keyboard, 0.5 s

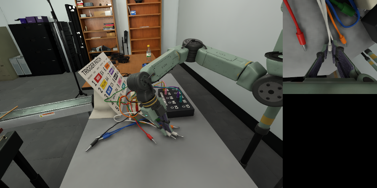R 79 419 420, 40 91 -7, 71 -26 65, 13. Base. Camera 447, -3 49 87, 100 6 0

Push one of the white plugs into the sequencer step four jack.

> r47 w2 q3 j3 x13
